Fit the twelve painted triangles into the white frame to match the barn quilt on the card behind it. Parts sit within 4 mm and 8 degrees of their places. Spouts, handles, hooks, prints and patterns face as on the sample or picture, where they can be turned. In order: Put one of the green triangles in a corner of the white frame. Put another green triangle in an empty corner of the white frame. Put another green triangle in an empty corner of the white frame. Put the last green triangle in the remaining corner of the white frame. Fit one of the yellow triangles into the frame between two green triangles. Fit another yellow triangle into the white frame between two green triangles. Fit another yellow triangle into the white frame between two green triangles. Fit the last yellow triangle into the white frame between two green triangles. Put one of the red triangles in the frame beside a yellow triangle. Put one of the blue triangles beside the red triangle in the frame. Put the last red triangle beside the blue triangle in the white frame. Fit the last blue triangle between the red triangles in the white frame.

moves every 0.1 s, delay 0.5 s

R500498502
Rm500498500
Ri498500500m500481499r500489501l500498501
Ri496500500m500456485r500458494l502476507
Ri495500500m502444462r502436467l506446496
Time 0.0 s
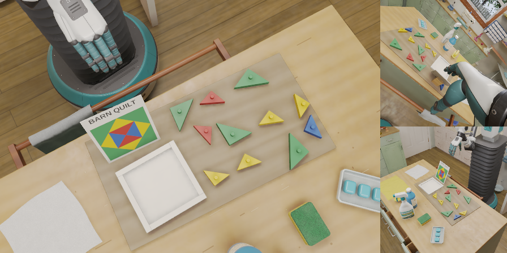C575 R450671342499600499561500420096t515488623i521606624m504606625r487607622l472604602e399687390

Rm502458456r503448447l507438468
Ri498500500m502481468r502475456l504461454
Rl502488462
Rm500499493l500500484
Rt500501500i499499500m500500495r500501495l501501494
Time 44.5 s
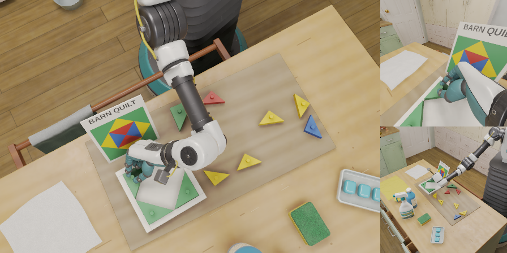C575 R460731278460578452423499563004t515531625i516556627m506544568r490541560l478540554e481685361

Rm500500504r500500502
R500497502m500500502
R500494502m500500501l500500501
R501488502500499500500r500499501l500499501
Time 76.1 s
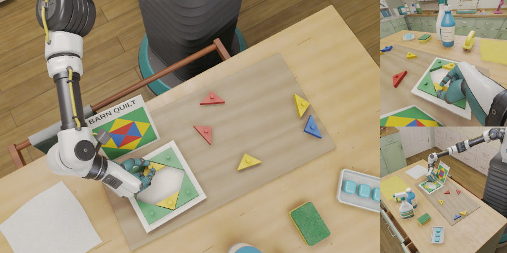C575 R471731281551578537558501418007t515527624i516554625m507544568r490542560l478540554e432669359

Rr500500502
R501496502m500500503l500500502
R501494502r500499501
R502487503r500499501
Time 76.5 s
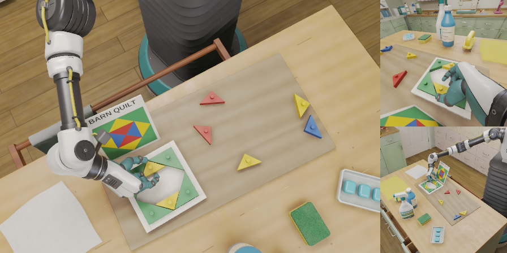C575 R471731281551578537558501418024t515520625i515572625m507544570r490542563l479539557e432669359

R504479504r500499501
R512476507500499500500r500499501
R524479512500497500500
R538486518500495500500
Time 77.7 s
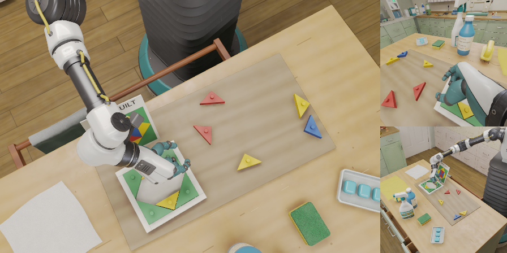C575 R497722292547578542566501425023t515521625i515573625m507544574r490540566l479539560e428672363

R561499527500492500500
R561499526500492500500
R561499527500492500500
R560498527500493500500
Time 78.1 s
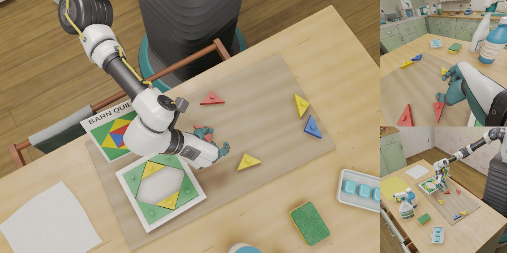C575 R521722303542578547574501432023t515521625i515573625m507544574r490540566l479539560e442685366

R560498527500493500500
R558499526499493500500
R553502524499493500500
R543505520500494500500
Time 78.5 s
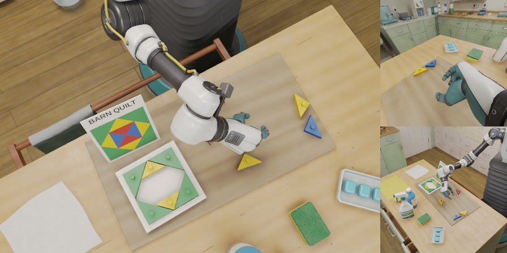C575 R544722313537578551581500441023t515521625i515573625m507544574r490540566l479539560e465694370

R529507514500496500500
R516507508
R507506504
R502503502
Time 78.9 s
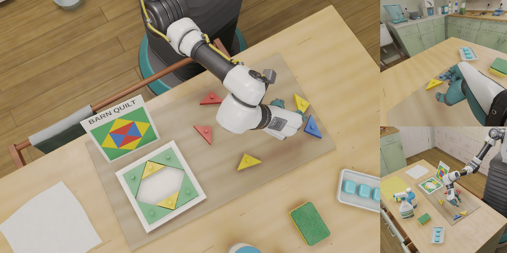C575 R567722323532578554586500449023t515521625i515573625m507544574r490540566l479539560e487695375

hold
hold
hold
R500504502t500506500i500495500
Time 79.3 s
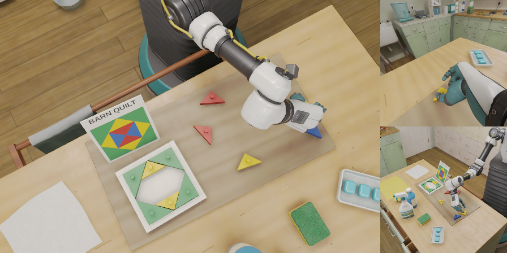C575 R575726326530578556588501452023t515521625i515573625m507544574r490540566l479539560e495694377

R500509502
R500513502i500495500
R500512502t500505500i500495500
R500510502t500505500i500495500
R500506502t500505500i500495500
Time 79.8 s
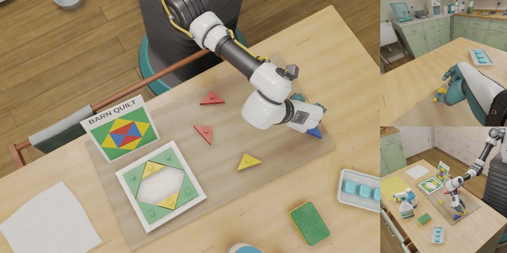C575 R576727327530578555588500452021t515522625i515572625m507544574r490540566l479539560e495694377

R500502501t500505500i500495500
Rt499505500i500495500
Rt499505500i500494500
Rt500505500i501494500
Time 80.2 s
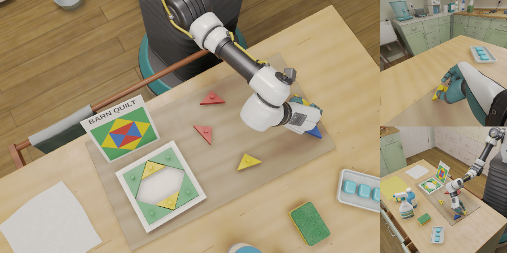C575 R576732327530578555588501452011t515529625i516565626m507544574r490540566l479539560e495694377

Rt500506500i501494500
Rt500504498i501496498
Rt500508497i501492497m500500497r500501498l500501498
Rt501509496i502491496r500500497l501500497
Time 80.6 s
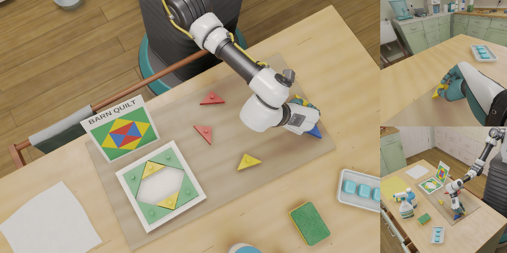C575 R576733327530578555588500452002t515534625i516559626m507544574r490540566l479539560e495694377

Rt501510497i501490497m500500497l501500497
Rm500500497r500500497l501501497
Ri501491497m500500497r500500497l501500497
R500495502
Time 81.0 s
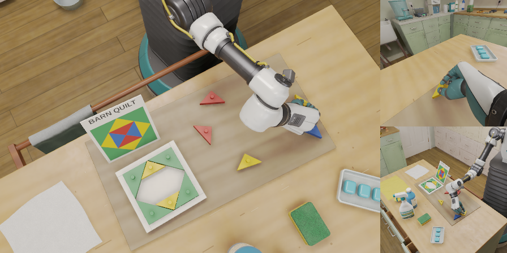C575 R576733327530578555588500452000t515536625i516558626m507544574r490540565l479539559e495694377

R500490502m500500497r500500497l500500498
R499483501
R497476500500502500500
R491472497500506500500m500500497r500501498l500501498
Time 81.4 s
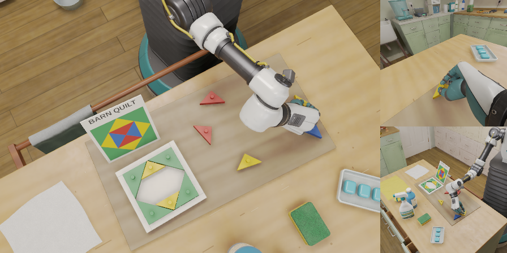C575 R576733327530578555588500452000t515536624i516557626m507544570r490540561l479540555e495694377

R483472493500512499500
R473478488500519500500
R464485484500525500500m500501498r499501499l500501499
R458492481500529500500
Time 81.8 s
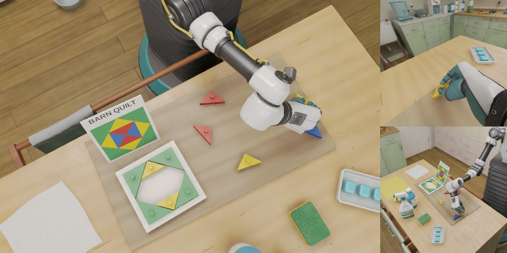C575 R575728327530578555587500451000t515536624i516557626m507544567r490540559l479540553e495695377

R456496480500531499500
R456498480500532499500t502509497r500501499
R457499481500532500500
R457499481500532500500
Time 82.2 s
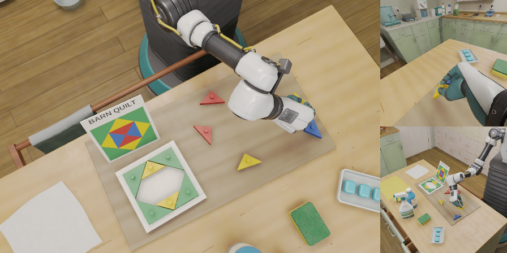C575 R566719322542578546573500432000t515536624i516557626m507544564r490541557l479541552e483699380

R458499480500532500500
R458499480500533500500
R458499480500533500500
R458500480500533500500
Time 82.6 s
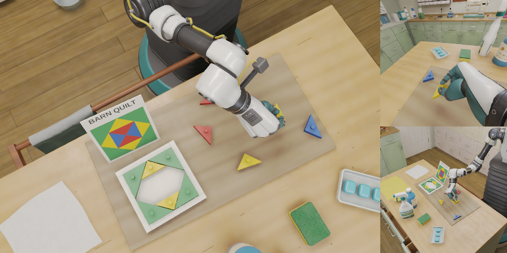C575 R549719312558577524538500408000t515536624i516557626m507545563r490542556l478541551e466704387

R458500479500533500500
R459500479501533500500
R458500479501533500500
R459500479501533500500
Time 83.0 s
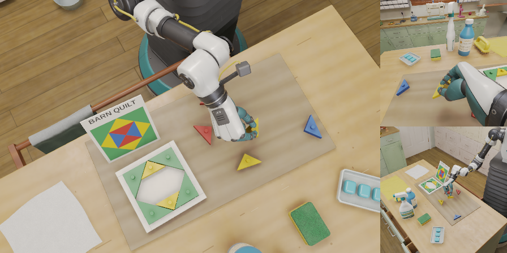C575 R532718303564577497495500400000t515536624i516557626m507545563r490542556l478541551e457705392

R460500478500534500500
R460500478501534500500
R460500478501533501500
R460499478501533501500
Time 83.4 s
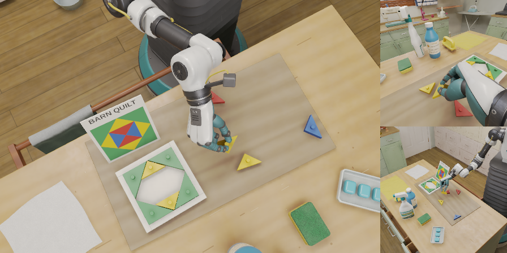C575 R515718294557577471453501412000t515536624i516557626m507545563r490542556l478541551e454705393

R460499478501534500500
R461499477501534500500
R460499477501533500500
R463501478501531500500
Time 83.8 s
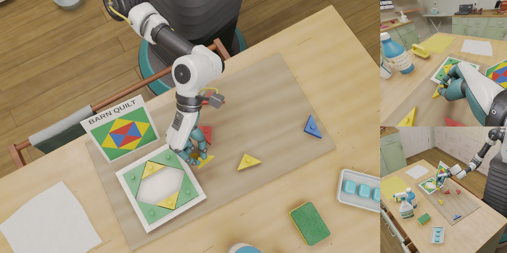C575 R499718284539577449420502440000t515536624i516557626m507545563r490542556l478541551e456703388

R465504480501529500500
R472508484501524500500
R480512489501517500500
R489513495500510500500
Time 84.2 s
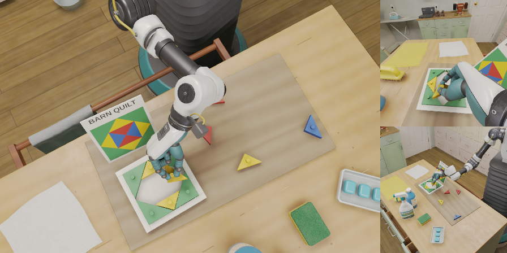C575 R480719273511577437401503486000t515536624i516557626m507545563r490542556l478541551e463699378

R495511499500505500500
R499507501
R500502501
hold
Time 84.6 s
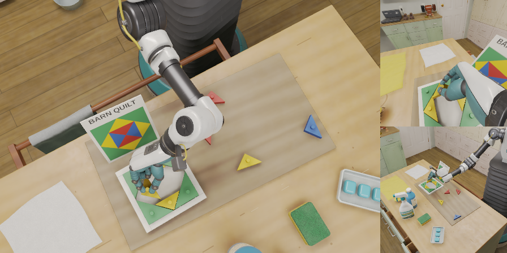C575 R469722267493578438401503514000t515536624i516557626m507545563r490542556l478541551e469693368

hold
hold
R499499501500499501500
R498501500500499502500
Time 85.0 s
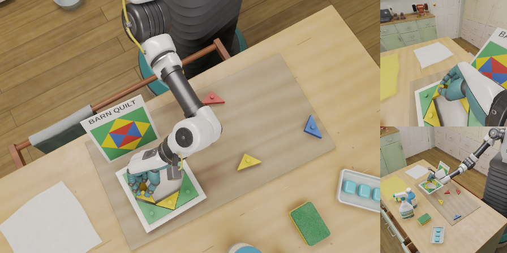C575 R468726267491578438402503519000t515536624i516557626m507545563r490542556l478541551e471692367

R498502500
R500501501
R501501501
R500502502
R500503501
R500503502
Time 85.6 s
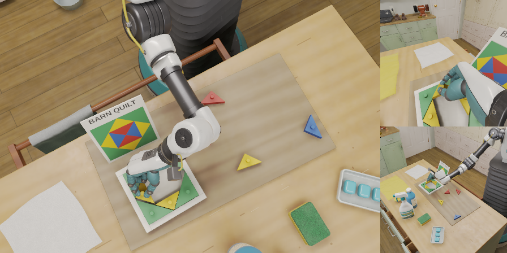C575 R467727266490578438402501518000t515536624i516557626m507545563r490542556l478541551e471692367

R500502501
R499502501500499500500
R499503501
R498503501
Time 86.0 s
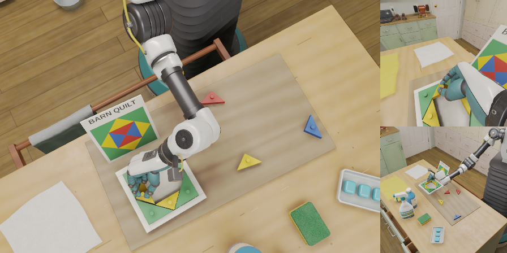C575 R467729266490578438402501518000t515536624i516557626m507545563r490542556l478541551e472692367

hold
R499499501
R499499501
hold
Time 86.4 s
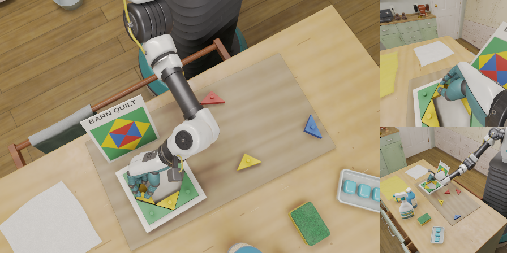C575 R467731266490578438401501517000t515536624i516557626m507545563r490542556l478541551e472692368

R499499501500499500500
hold
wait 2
Rt500505499i500496499
Rt499500500i500500501
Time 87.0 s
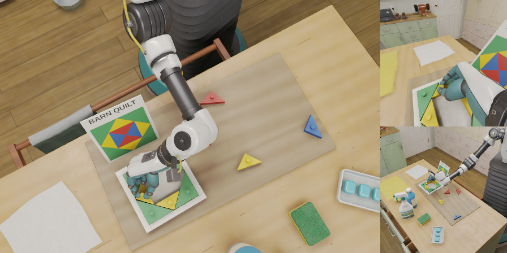C575 R466731266491578438401501516000t516536624i516557625m507545563r490542556l478541551e472692368

Rt500498500i500502500
Rt500496500i500504500
Rt500490500i499511499m500500502r500499502l500499501
Rt499484500i499518499m500501504r500497503l501497503
Rt499483499m500499505r500499506l500498505
Rt498486499i499512500m499498508r500499504l500499503
Rt499497499i499504500m499498507r500500503l500500502
Rt500504500i500498500r500500502l501500502
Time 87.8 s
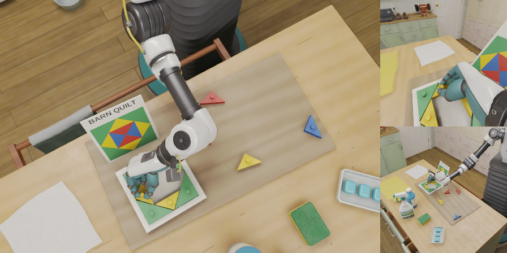C575 R466732266491578438401501516004t516533624i516559626m507545563r490542556l478541551e471692368

Rt500506501i500496501m500500502r500500502
Rr500500502
Rm500500501r500500502l500500502
Rt500501500i500499500r500500502
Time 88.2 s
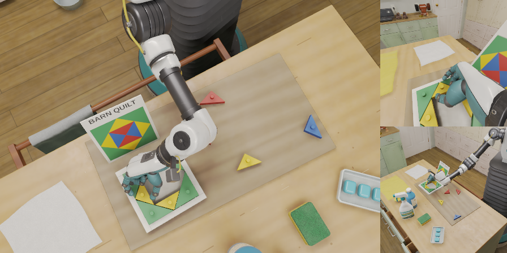C575 R466732266491578438401501516030t515515624i515576625m506544570r490540562l478539555e471692368

R501496501r500500502l500500502
R501494501
R502488502
R503480503499498500500
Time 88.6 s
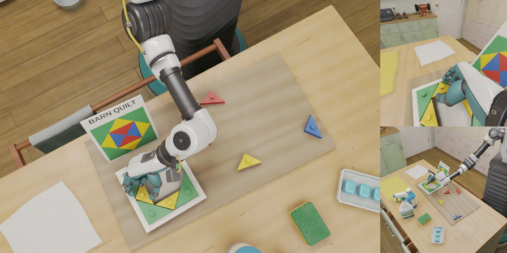C575 R466732266491578438401501516022t515521625i515573626m506543574r490540565l479539558e471692368

R510476506499494500500
R520478509499489500500
R534484514499482500500
R546492517499476501500
R553496520499471501500
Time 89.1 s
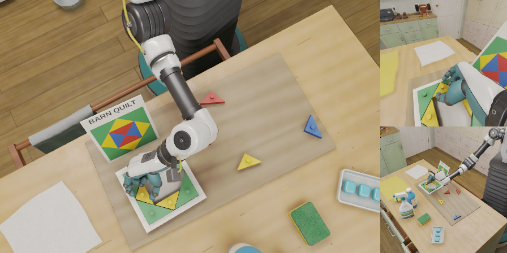C575 R467729266491578438401501516022t515521624i515573626m506543574r490540566l479539559e471692368

R556498520498470500500
R557498520498469499500
R558499520498469499500
R558499520498469499500
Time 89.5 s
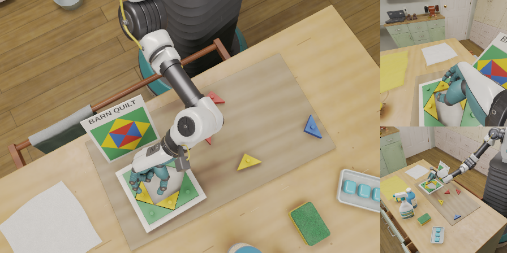C575 R477722269503577436400501498022t515521624i515573626m506543574r490540566l479539559e469697374

R558499520499469499500
R556499518499470499500
R551502516499472499500
R541506514499477499500
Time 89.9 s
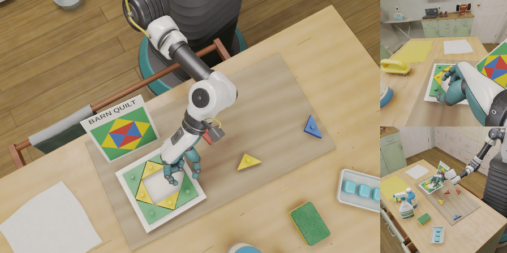C575 R500722277528576441409500458022t515521624i515573626m506543574r490540566l479539559e470703385

R530508510499483499500
R518508506500490500500
R508507503500495500500
R503504502
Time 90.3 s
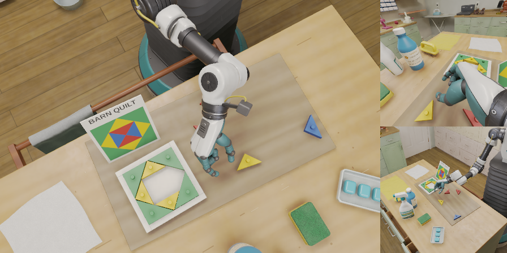C575 R523722285550575456434500425022t515521624i515573626m506543574r490540566l479539560e475706392

hold
hold
hold
R500504501t500505500i500494500
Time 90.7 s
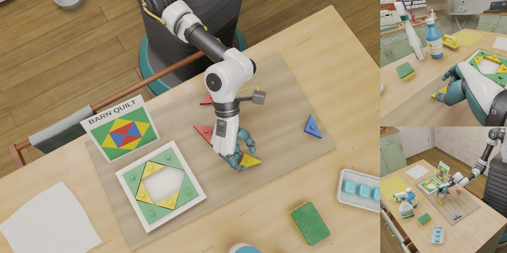C575 R534725288558575467451500413022t515521624i515573626m506543574r490540566l479539560e477706394

R500509501
R500513501i500494500
R501512501t500504500i500493500
R501510501t500504500i500494500
R500506501t500504500i500493500
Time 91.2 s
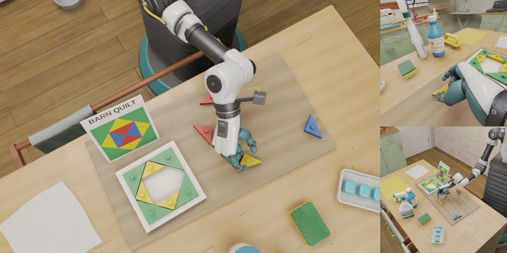C575 R534727288558574467451500413022t515521624i515573626m506543574r490540566l479539559e477706394

R500502501t500504500i501493500
Rt500504500i501493500
Rt500504500i501493500
Rt500505500i501493499
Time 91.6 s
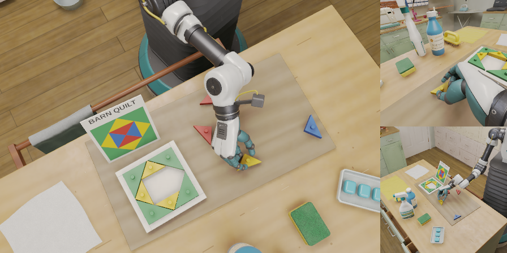C575 R535732288558574467451500413012t515527624i515565626m506543574r490540566l479539560e477706395

Rt500502500i501496499
Rt500506498i501493497m500500498r500500498l500500499
Rt500509497i501492497m500500497r500500497l501500497
Rt501511497i501491497
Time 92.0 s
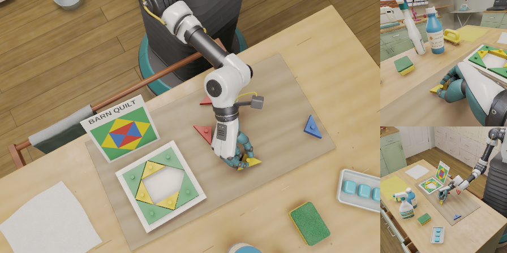C575 R534733288558574467451500413004t515532624i516557626m506543574r490540566l479539560e477706395

Ri502490497m500500497r500500497l501501497
Rm500500497r500500497l501501497
Rm500500497
Rm500500497r500500497l500500498
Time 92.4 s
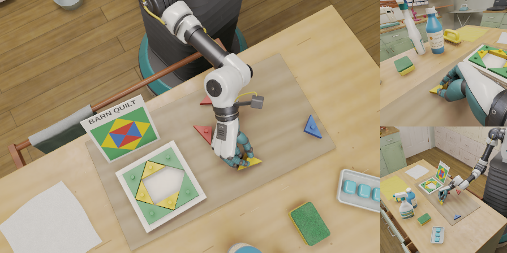C575 R534733288558574467451500413002t515532625i516555626m506543573r490540565l478539559e477706395

Ri501489496m500500497l500500498
R500499500m500500497r500501497l500500498
hold
Rm500500497l500501499
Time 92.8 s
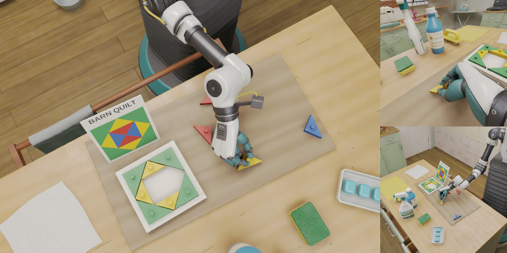C575 R535733288558574467451500413001t516533625i517555626m506543569r490540561l479540555e477706395

Ri501490497m500501498r499501498l500501499
hold
hold
R501494501m500501499r500502499l500501499
R501488501
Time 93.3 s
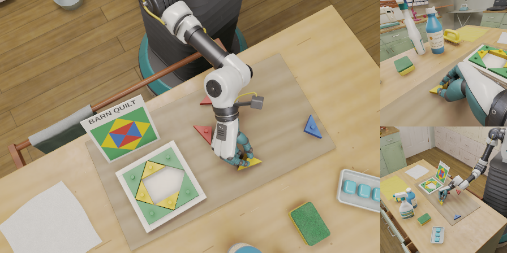C575 R534733288558574467451500413001t516533625i517554626m506543565r490541558l479540552e477706394

R500478501500501500500
R497473501500504500500
R491470500500509500500
R484473499500514500500
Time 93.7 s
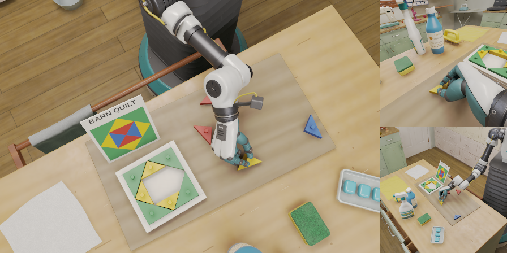C575 R534733288558574467451500413002t516533625i516555626m506544564r490542556l479541551e477706394

R477480498500521500500
R472488497500526500500
R470495497500529500500
R469497497500530501500
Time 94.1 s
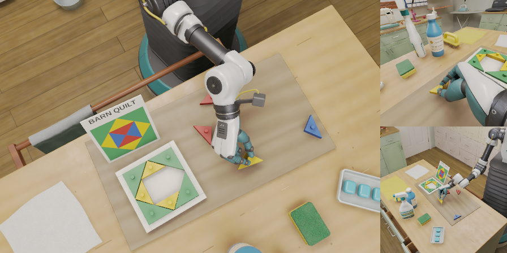C575 R534726288557574466448500414002t515533625i516555626m506545563r490543556l478542551e478706393

R469499496500531501500
R469499496500531501500
R469499495500531500500
R469498495500530500500
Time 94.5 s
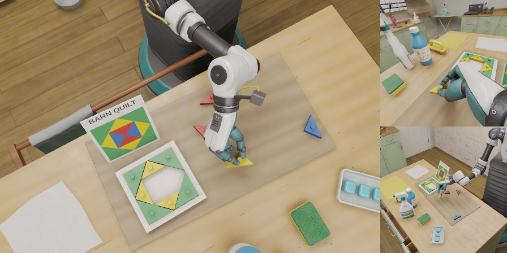C575 R522719286542574448422501437002t515533625i516555626m506545563r490543556l478542551e480705392

R469498495500531500500
R469499495500530501500
R472502495500528501500
R474505495500525500500
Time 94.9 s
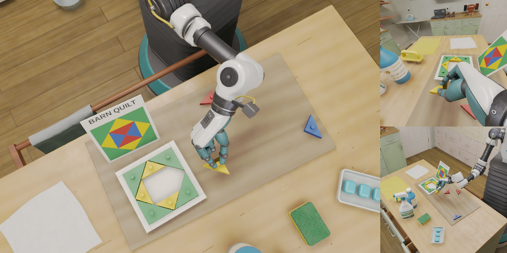C575 R510719284521575437405500469002t515533625i516555626m506545563r490543556l478542551e484703387

R481510497501519500500
R487513499501513500500
R493513500
R497509501
